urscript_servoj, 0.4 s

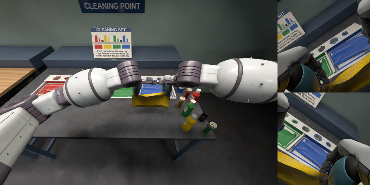R joints 108 58 -93 130 47 -77 78, 627 -169 190, 0 0 -100, 100 0 0, 0, tips 23 53 150, 30 71 154, 6 69 152. L joints 84 34 -67 125 36 -101 74, 625 14 188, -1 0 -100, -100 0 1, 0, tips 23 -51 151, 31 -69 154, 6 -68 153. Torso joints 472. Base. Head 0 46. Camera 201 0 634, 70 0 -72, 0 -100 0
servoj([1.8851, 1.0141, -1.6149, 2.2735, 0.8123, -1.3399, 1.3638]) # right
rq_move(255) # right
set_thumb([0.023, 0.053, 0.150]) # right
set_index([0.030, 0.071, 0.154]) # right
set_middle([0.006, 0.069, 0.152]) # right
servoj([1.4744, 0.5925, -1.1639, 2.1885, 0.6302, -1.7600, 1.2896]) # left
rq_move(255) # left
set_thumb([0.023, -0.051, 0.151]) # left
set_index([0.031, -0.069, 0.154]) # left
set_middle([0.006, -0.068, 0.153]) # left
set_torso([0.472])
set_base([0.000, 0.000, 0.0000])
set_head([-0.0008, 0.7986])

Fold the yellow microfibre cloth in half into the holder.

servoj([1.8849, 1.0125, -1.6140, 2.2737, 0.8125, -1.3416, 1.3647]) # right
rq_move(254) # right
set_thumb([0.024, 0.064, 0.146]) # right
set_index([0.030, 0.060, 0.149]) # right
set_middle([0.006, 0.067, 0.151]) # right
servoj([1.4760, 0.5936, -1.1622, 2.1875, 0.6325, -1.7604, 1.2877]) # left
set_thumb([0.024, -0.065, 0.146]) # left
set_index([0.030, -0.057, 0.149]) # left
set_middle([0.007, -0.064, 0.151]) # left
set_head([0.0009, 0.7986])
